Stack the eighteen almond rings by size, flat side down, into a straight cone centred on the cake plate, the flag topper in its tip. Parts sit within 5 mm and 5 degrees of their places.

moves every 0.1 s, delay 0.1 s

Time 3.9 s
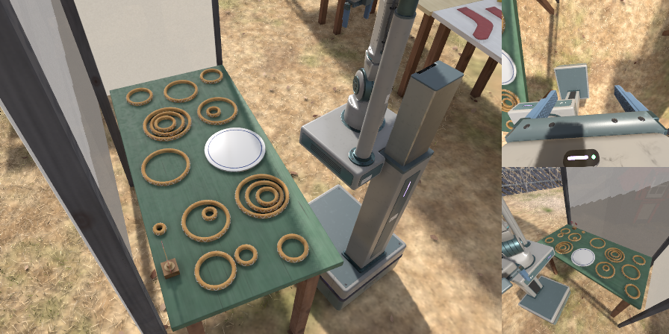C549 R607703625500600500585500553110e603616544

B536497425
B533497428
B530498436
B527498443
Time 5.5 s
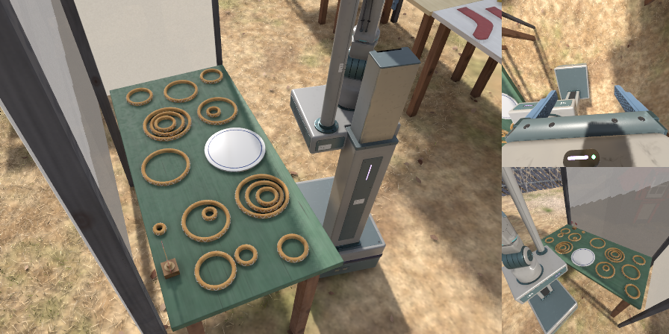C549 R631703647500600500597500522110e599616570

B513500551
B516500558
B517500566
R499500501 B519501573
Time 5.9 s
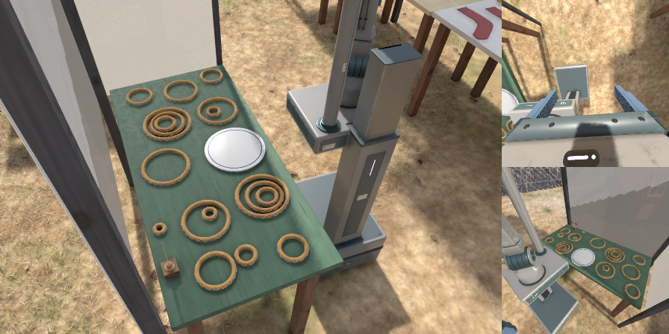C549 R615703655500600500594500535110e595616575

B520501579
B521501583
B522501587
B523502591
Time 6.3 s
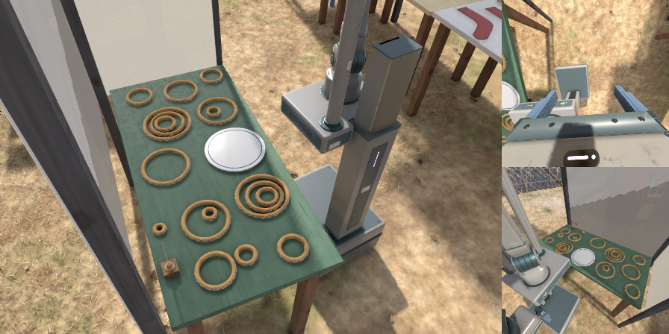C549 R591703664500600500584500554110e587616581

B524502595
R499500500 B525502597
B525502597
B525503598
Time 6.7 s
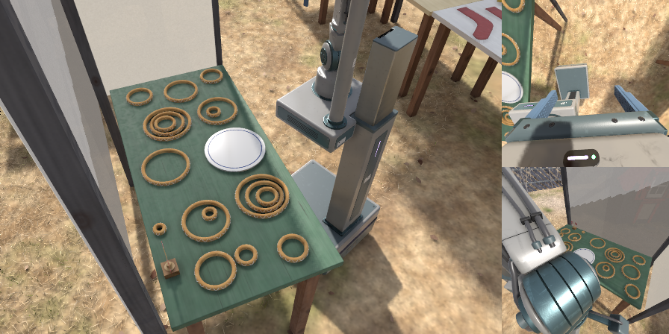C549 R560703667500600500569500573110e576616586

B525503598
B525503595
B524503592
B523503590
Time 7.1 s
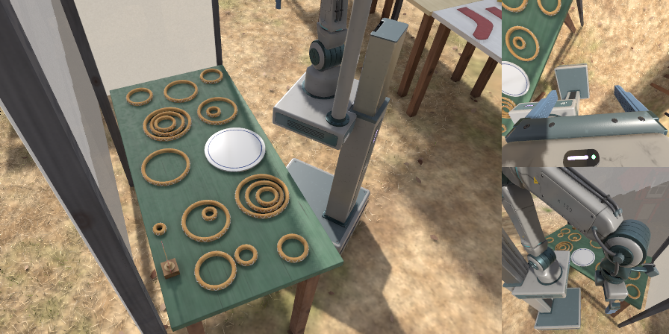C549 R527703662500600500548500588110e564616588

B523503586
B522502580
B521502575
B519502570
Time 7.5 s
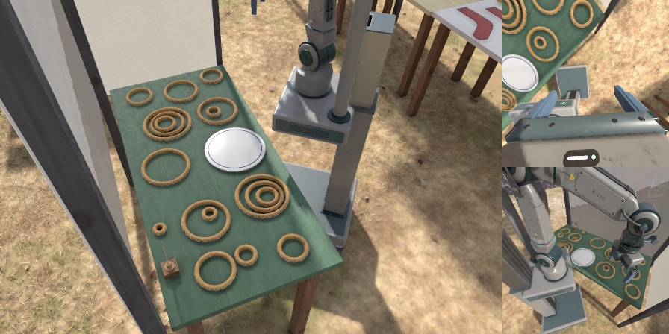C549 R500703650500600500526500597110e553616586

R501499500 B517502565
B515502557
B514502550
B512501543
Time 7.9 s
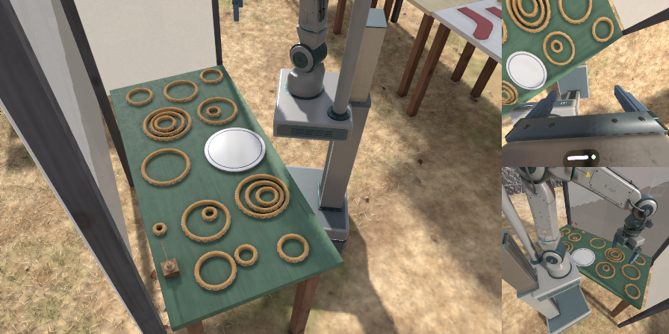C549 R482703637500600500508500600110e546616584

B510501535
R501500501 B508501528
B506501521
B504501513
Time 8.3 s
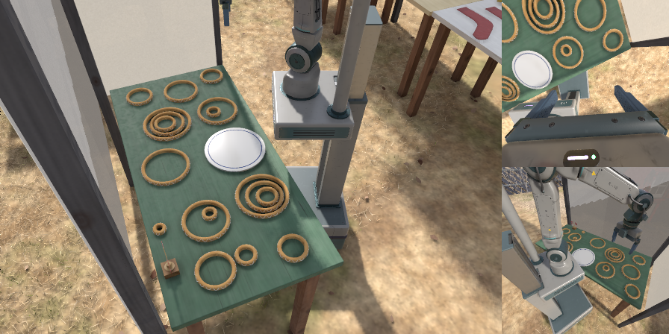C549 R473703629500600500499500600110e542616582

B502501506
hold
hold
R493501491500499500460 B500500500
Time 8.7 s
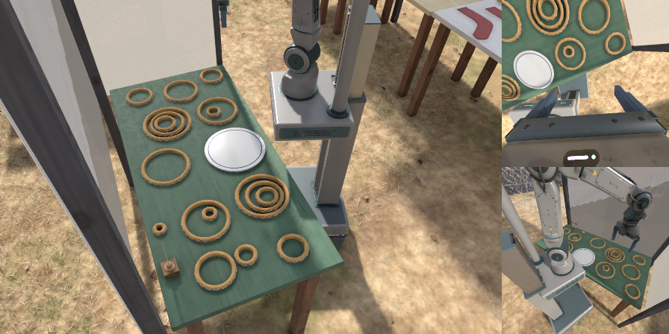C549 R471703628500600500497500600110e541616582

R485502482500499500460
R475505472501498500460
R470509466501497500460
R467514461501496500460
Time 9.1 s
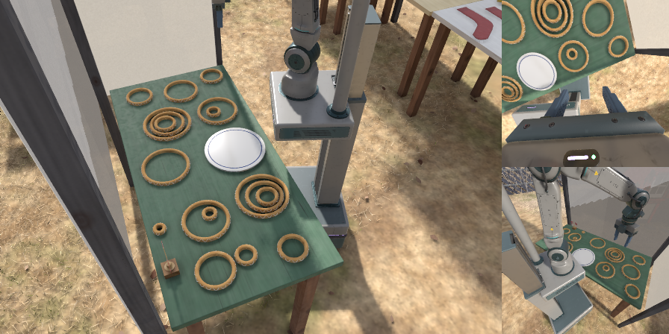C549 R464704619500600501495499600050e538617583

R465518458501496500486
R465522458501496501500
R465525459501496501500
R466528461501495501500
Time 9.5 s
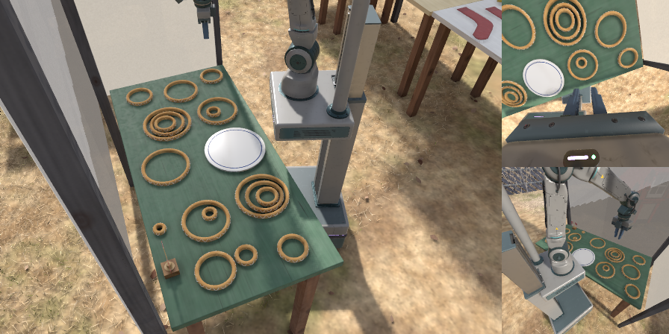C549 R450712603500600503489497599021e527618584

R467530462501495501500
R468533463501495501500
R470535464502495501500
R471538466502495500500
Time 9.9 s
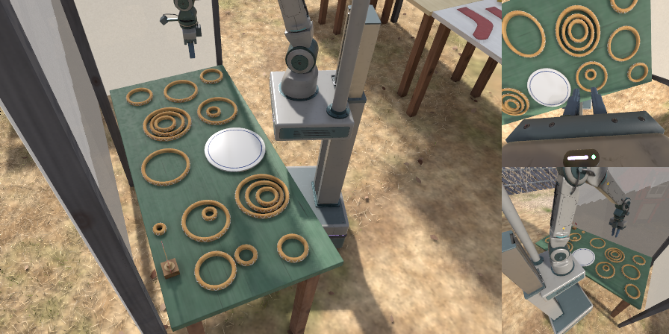C549 R437725588500600505483495598021e512623583

R472540467501495501500
R473543470501495501500
R475545471501495501500
R477547473502495501500
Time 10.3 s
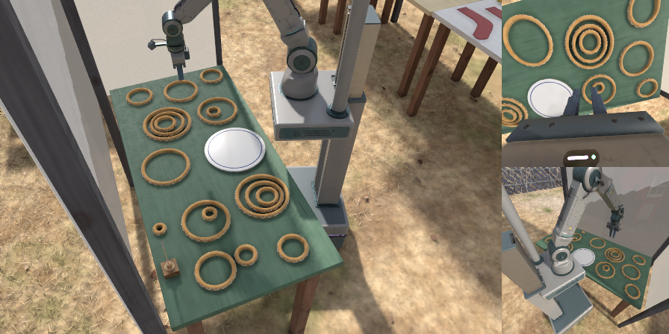C549 R426741575499600507476493597021e494632580

R479549476502495501500
R481551479501496501500
R483552481501496501500
R485554484501496501500
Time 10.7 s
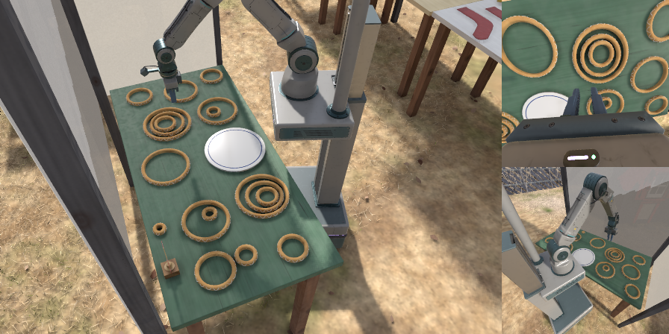C549 R417762565498600509470491595021e479644574

R488555486501496501500
R491552490501496501500
R493547494501497501500
R496537497
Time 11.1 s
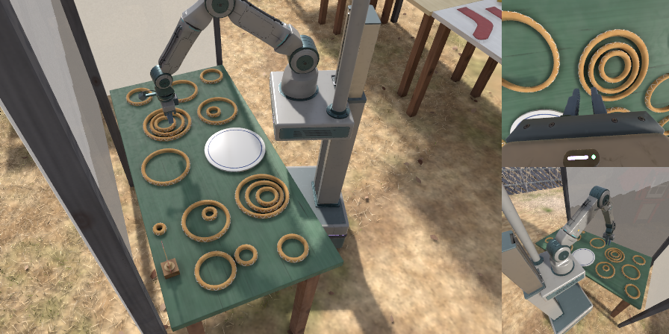C549 R413783559497599510464489593021e468659568

R498528498
R499516499
R500509499
hold
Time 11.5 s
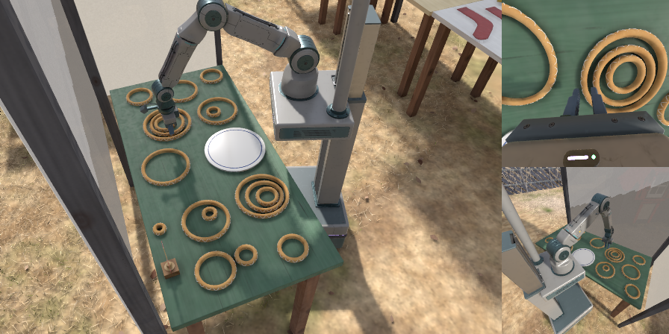C549 R412793559496599511464489592021e465665567

R500501500
hold
hold
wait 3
R501512502
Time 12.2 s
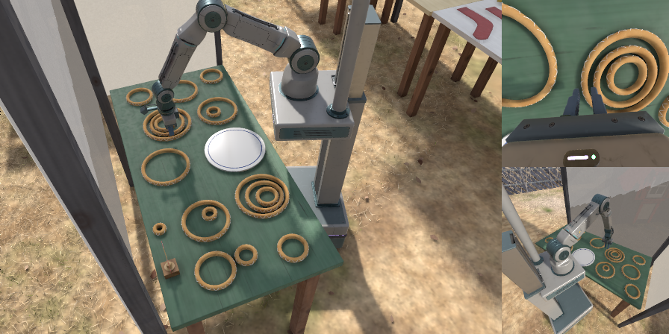C549 R412794559496599511464489592021e464665566

R502523504500499501500
R502524503
R500515501
R500507500
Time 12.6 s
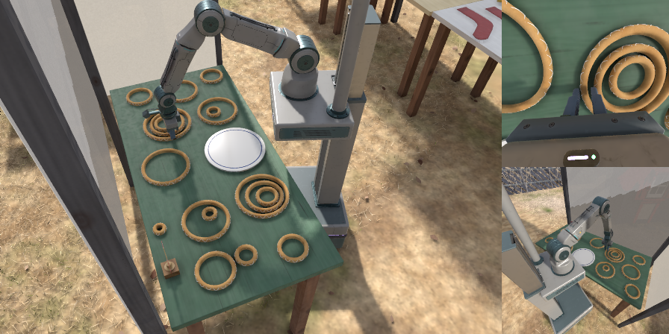C549 R412801560495599511463488592021e462670566

R500504500
R500502500
hold
hold
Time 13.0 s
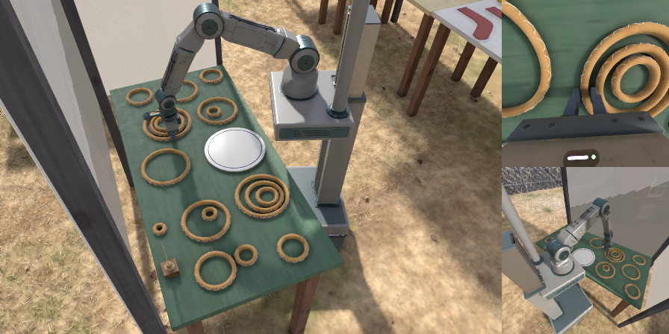C549 R412803560495599511463488592021e461671565

hold
R501500500500500499500
hold
R501503500
R500505500499501500500
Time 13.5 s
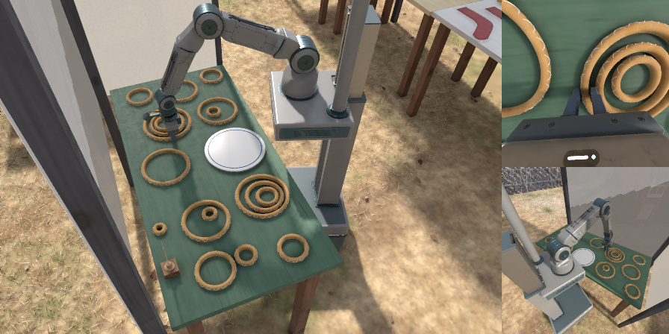C549 R412803560496599511463489592021e461671566

R500506500
R500504501500500500500
hold
hold
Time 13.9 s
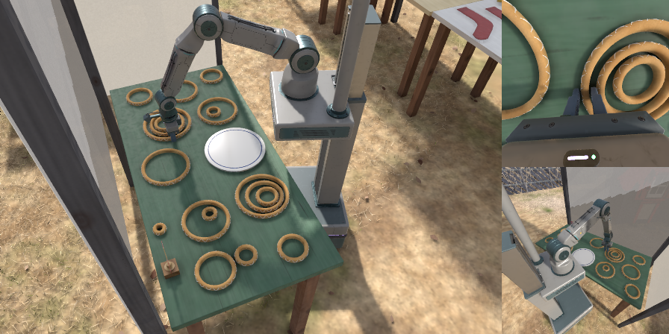C549 R412805560496599510463489592021e461672566

hold
hold
R500501500500500500496
hold
R500501500500500500496
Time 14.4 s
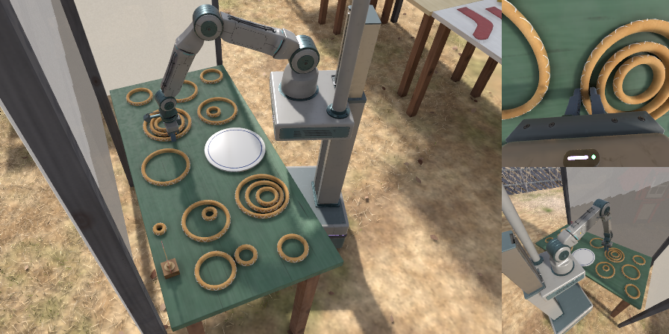C549 R412805560496599510463489592017e461672566

hold
R500500501500500500496
R500496501
R500490501
R500482500
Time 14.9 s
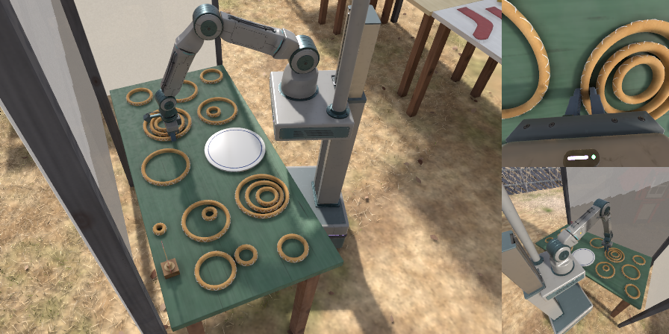C549 R412803560496599510463490592016e461671567

R500479499
R500481500501500500500
R500486500
R500492500
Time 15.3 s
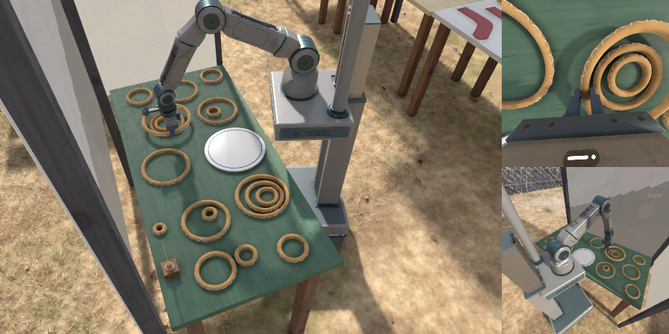C549 R412796560496599510463489592016e464666567

R500496500
hold
hold
hold
R507495496
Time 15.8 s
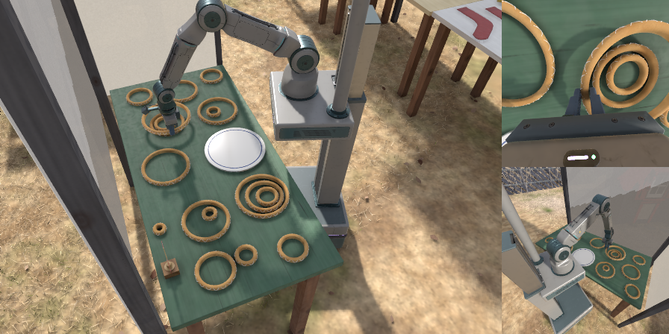C549 R412795560496599510463489592016e464665567

R516490491
R529488484
R539489480
R547491475501500500500
